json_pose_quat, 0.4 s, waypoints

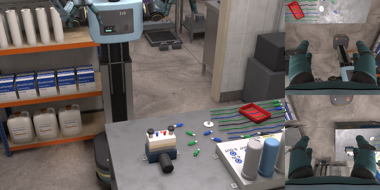R 461 -177 491, 0 0 -100, 0 100 0, 112, tips 19 -66 131, 19 66 131, -19 66 131, -19 -66 131. L 511 244 527, 0 0 -100, 0 -100 0, 112, tips 19 66 131, 19 -66 131, -19 -66 131, -19 66 131. Base. Camera 1851 -197 908, -85 16 -50, 20 98 -2
{"right": {"position": [0.461, -0.177, 0.491], "rotation": [0.001, 0.000, 1.000, 0.000], "gripper": 0.112, "thumb": [0.019, -0.066, 0.131], "index": [0.019, 0.066, 0.131], "middle": [-0.019, 0.066, 0.131], "ring": [-0.019, -0.066, 0.131]}, "left": {"position": [0.511, 0.244, 0.527], "rotation": [0.000, -1.000, 0.000, -0.001], "gripper": 0.112, "thumb": [0.019, 0.066, 0.131], "index": [0.019, -0.066, 0.131], "middle": [-0.019, -0.066, 0.131], "ring": [-0.019, 0.066, 0.131]}, "base": [0.000, 0.000, 0.000]}

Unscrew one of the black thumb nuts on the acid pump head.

{"right": {"position": [0.466, -0.177, 0.489], "rotation": [-0.001, 0.000, 1.000, 0.000]}, "left": {"position": [0.516, 0.245, 0.525], "rotation": [0.000, -1.000, 0.000, 0.001]}, "base": [0.059, 0.009, -0.056]}
